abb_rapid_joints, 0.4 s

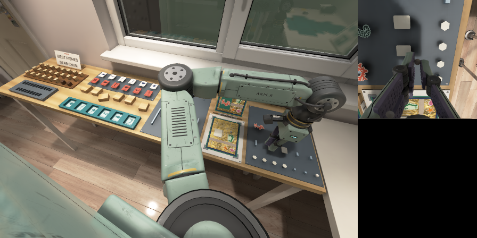R joints -39 96 84 117 -98 -93 3, 630 -146 57, 0 0 -100, -99 -15 0, 8. Torso joints 574. Base. Camera 224 36 545, 56 30 -77, 46 -89 0
MoveAbsJ [-39.4,95.8,83.6,117.5,-98.0,-92.8,3.1], vmax, fine, tool0;
g_MoveTo 8.5;
Set_torso [574.2];
Set_base [0.0,0.0,0.0];

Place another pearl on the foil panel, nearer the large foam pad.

MoveAbsJ [-53.5,94.6,83.2,117.7,-97.2,-94.1,16.9], vmax, fine, tool0;
g_MoveTo 6.3;
Set_base [-0.1,0.1,0.0];
